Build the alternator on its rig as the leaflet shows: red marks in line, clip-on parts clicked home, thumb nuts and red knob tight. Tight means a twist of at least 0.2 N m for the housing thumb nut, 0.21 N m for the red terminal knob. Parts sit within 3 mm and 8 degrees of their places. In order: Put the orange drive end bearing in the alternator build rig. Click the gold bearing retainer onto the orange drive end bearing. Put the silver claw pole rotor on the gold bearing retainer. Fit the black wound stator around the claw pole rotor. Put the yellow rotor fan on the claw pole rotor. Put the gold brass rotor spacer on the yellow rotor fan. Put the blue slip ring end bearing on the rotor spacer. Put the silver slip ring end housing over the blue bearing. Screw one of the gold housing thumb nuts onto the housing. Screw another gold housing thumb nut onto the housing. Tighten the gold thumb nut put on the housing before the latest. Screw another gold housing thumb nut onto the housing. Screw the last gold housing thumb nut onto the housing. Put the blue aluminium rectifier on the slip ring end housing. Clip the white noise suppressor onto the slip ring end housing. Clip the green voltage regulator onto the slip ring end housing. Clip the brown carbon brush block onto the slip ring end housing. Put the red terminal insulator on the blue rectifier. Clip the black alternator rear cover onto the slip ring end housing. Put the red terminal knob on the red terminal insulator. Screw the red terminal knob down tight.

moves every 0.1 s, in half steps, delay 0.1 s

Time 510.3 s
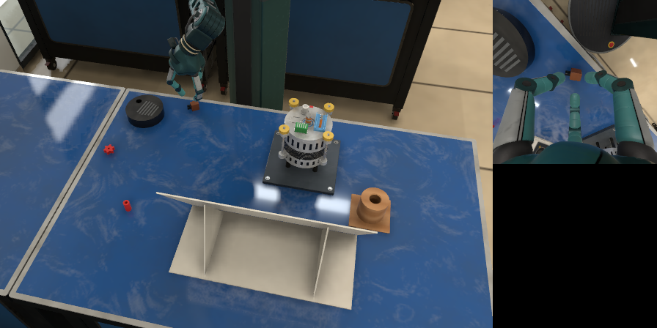C552 R457733501500600500600500502038t500473653i524514652m476514652e462681565

hold
R500504500
hold
hold
R502504501500502500500
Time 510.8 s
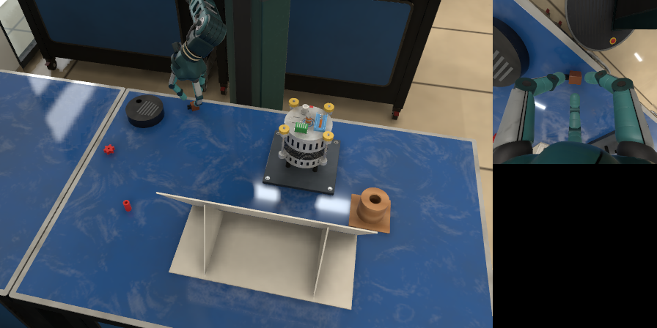C552 R458736500500600500600500495038t500473653i524514652m476514652e462682564

R502508501
R500518500
R499524502
R499522502
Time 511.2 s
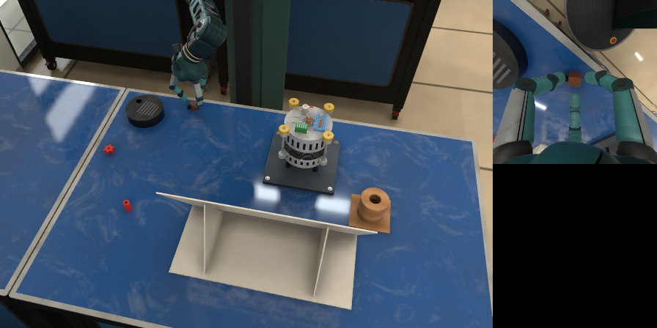C552 R458738500500600500600500494038t500473653i524514652m476514652e462682564

R500514500
hold
hold
hold
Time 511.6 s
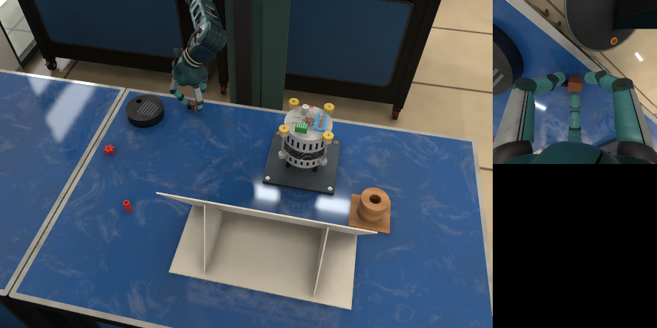C552 R458742500500600500600500494038t500473653i524514652m476514652e462682564

Rt500506500i495497500m504497500
Rt500511500i490494500m509495500
Rt500511500i490494500m510494500
Rt500506500i495497500m504497500
Rt500501499i498499499m502499499
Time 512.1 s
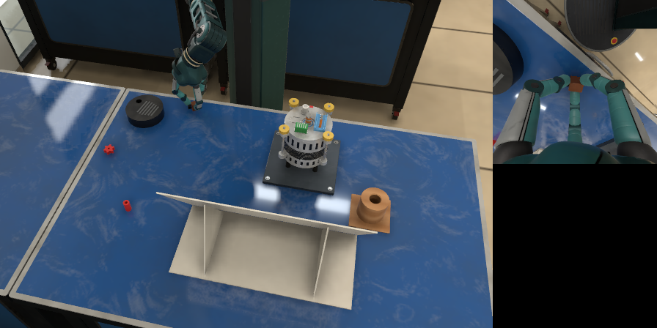C552 R458741500500600500600500494021t500483653i516509653m483510653e462682564

Rt500506497i493496496m508495496
Rt500511494i487492492m514492492
Rt500513494i484491491m518490490
Ri487493493
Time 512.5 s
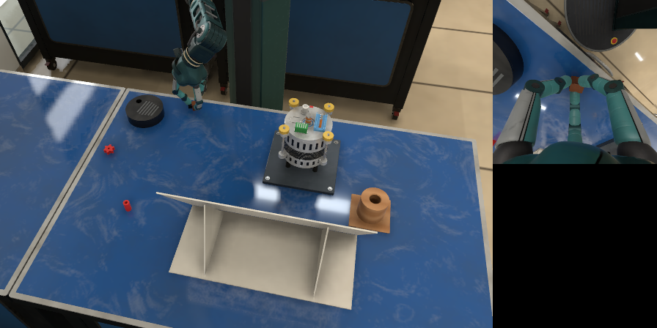C552 R458742500500600500600500494016t500485651i513507651m483510653e462682564

Rt500510495
Ri490495494
hold
Ri490495495
Rt500504498i495498498m509494496
Rt500499500i499500500m501500500
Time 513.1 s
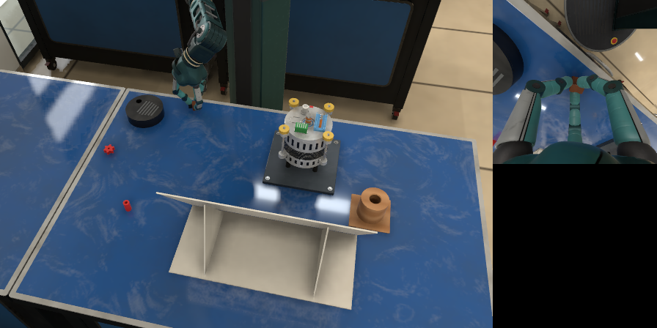C552 R458742500500600500600500494015t500487651i511507650m482510653e462682564

Ri501500500m499500500
Rt500499500i501501500m499500500
Rt500498500i502501500m499501500
Rt500497500i503502500m499501499
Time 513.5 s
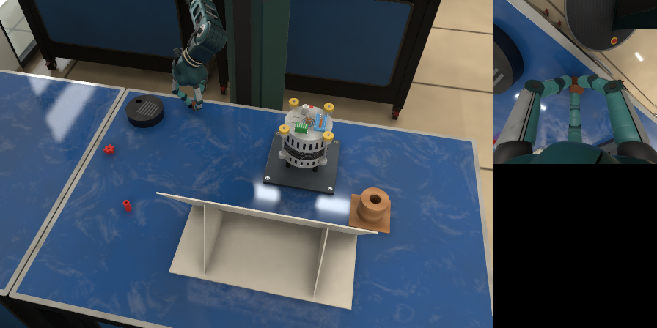C552 R458741501500600500600500494018t500485651i513507651m480512653e462681564

Rt500489501i510505501m494504499
Rm495503499
Ri507504501m497501500
Rm501500500
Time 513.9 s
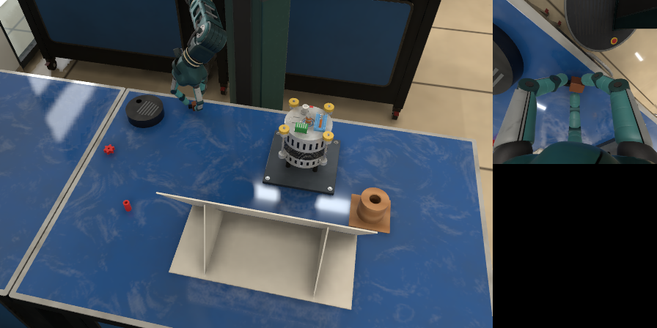C552 R458742500500600500600500494034t500476652i520512652m476514652e462682564

Rt500499500
hold
hold
R500496500
R500482500e500482500
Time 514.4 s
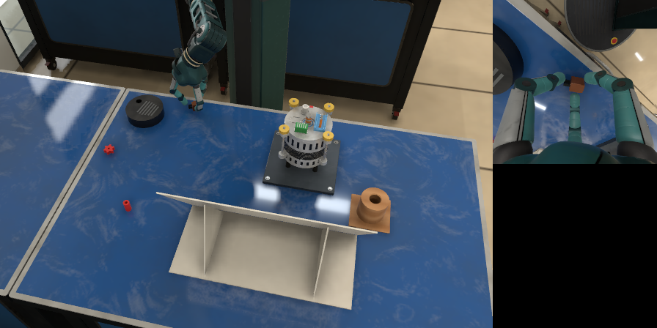C552 R458741500500600500600500494037t500473652i523513652m476514652e462682564

R500464500e500464500
R500454500e500454500
R500452500e500456500
R500456500e500456500
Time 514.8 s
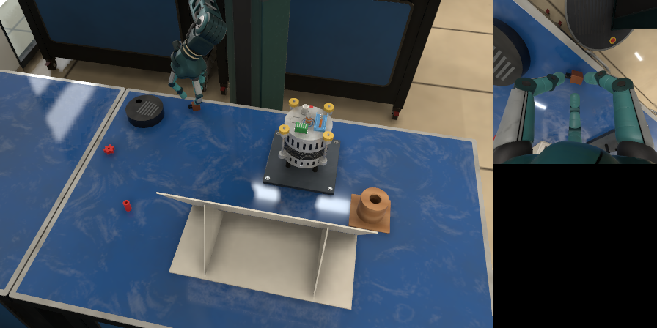C552 R458734500500600500600500494037t500473652i523513652m476514652e462676564

R500470500e500462500
R500486500
hold
hold
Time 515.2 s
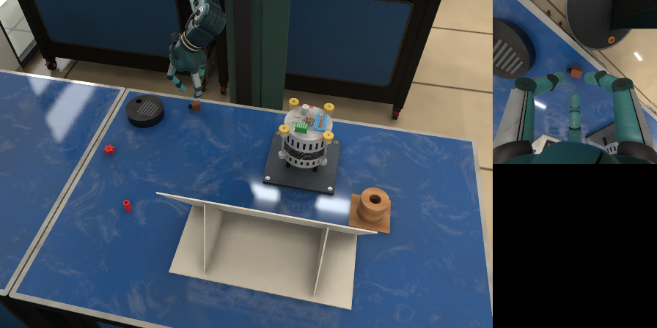C552 R458728500500600500600500494037t500473652i523513652m476514652e462668564

hold
R502502501500502500500
R502520501500516500500
R504536501500528500500
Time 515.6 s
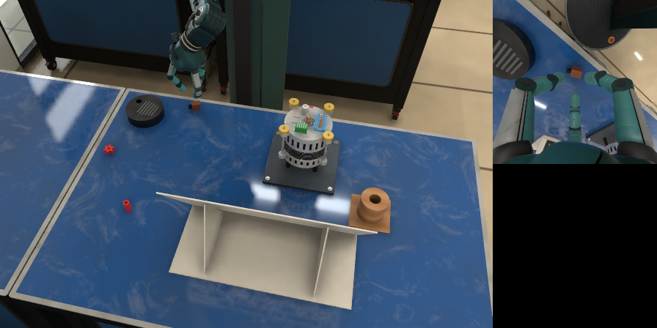C552 R458729501500600500600500492037t500473652i523513652m476514652e462668564

R506538499500530500500
R506530499500524500500
R503516499500514500500
hold
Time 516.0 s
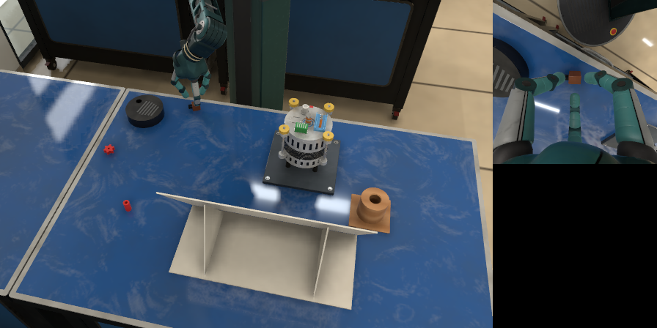C552 R459736501500600500596500473037t500473652i523513652m476514652e463669560

R500500500
hold
hold
R500508500
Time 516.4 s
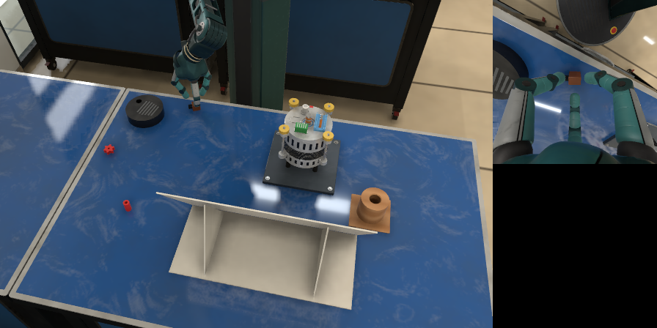C552 R459736501500600500596500472037t500473652i523513652m476514652e463669560

R500516500
R500520500
R500518500
R500516500
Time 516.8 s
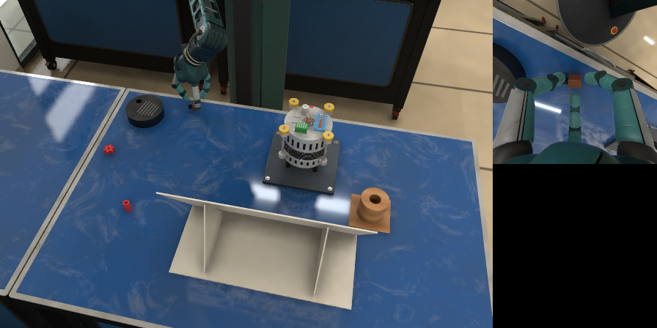C552 R459739500500600500596500472037t500473652i523513652m476514652e463669559

R500512500
hold
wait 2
Rt500505500i496498500m505497500
Rt500511500i491495500m509495500
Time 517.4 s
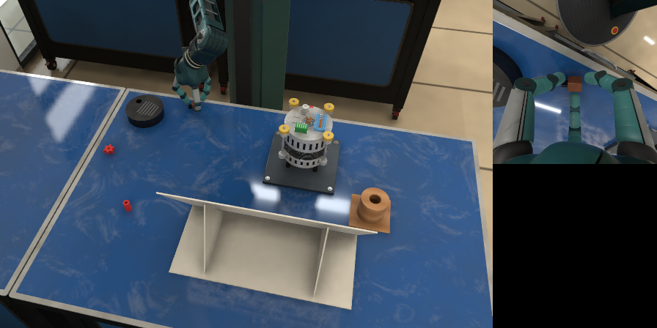C552 R459742500500600500596500472037t500473652i523513652m476514652e463669559

Rt500511500i490495500m510494500
Rt500502499i497498499m503498499
Rt500505497i493496496m508495495
Rt500510494i487493492m514492491
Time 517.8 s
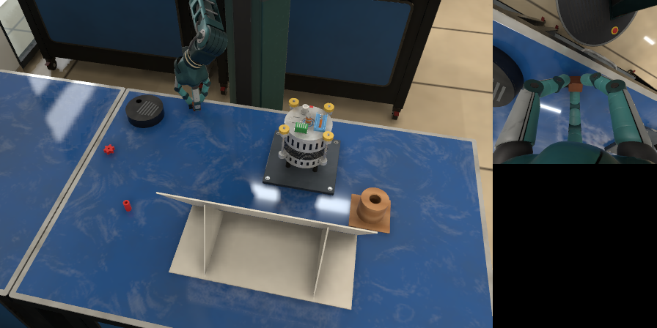C552 R459742500500600500596500472023t500481653i517510653m483510653e463669559

Rt500512494i485491492m516491491
Rt500511495
Ri486492493
Rt500507497i490494494
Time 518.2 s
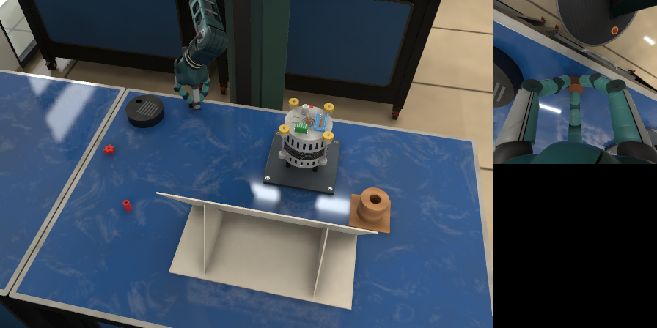C552 R459742501500600500596500472017t500485650i513508650m483510652e463669559

Ri491495495
hold
hold
Rt500503498i495498497m508495496
Rt500500499i499500500m501500500
